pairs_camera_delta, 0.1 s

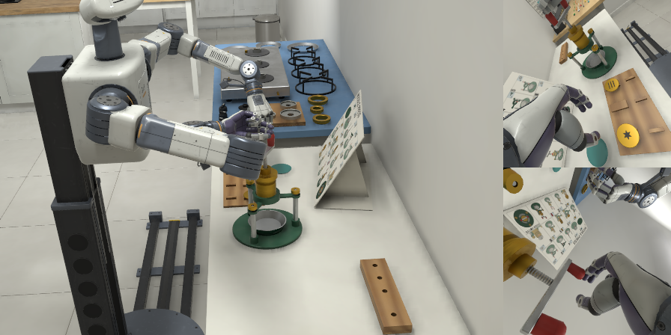R 48 -102 1746, 98 11 -17, 20 -42 88, 29, tips 15 24 124, 21 67 125, 6 69 125, -10 41 66, -22 40 59. L 19 -118 2101, 4 88 47, -30 -43 85, 46, tips 15 -17 124, 24 -77 126, 7 -77 125, -10 -40 66, -22 -39 59. Base. Camera 1047, -4 -88 -47

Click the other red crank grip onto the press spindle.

R: position x=+1 y=+0 z=-1 rotation rx=-0.9 ry=-0.4 rz=+0.8 grip=+2 thumb thumb_x=+0 thumb_y=+0 thumb_z=+0 index index_x=+4 index_y=+4 index_z=+1 middle middle_x=+0 middle_y=+0 middle_z=+1 ring ring_x=+0 ring_y=+0 ring_z=+0 little little_x=+1 little_y=+0 little_z=+0 | L: position x=+2 y=+1 z=+0 rotation rx=+0.0 ry=-0.1 rz=+0.1 grip=-1 thumb thumb_x=+0 thumb_y=+1 thumb_z=+0 index index_x=+0 index_y=+0 index_z=+0 middle middle_x=+0 middle_y=+0 middle_z=+0 ring ring_x=+0 ring_y=+0 ring_z=+0 little little_x=+0 little_y=+0 little_z=+0 | base forward=+0 left=+0 turn_left=+0.0
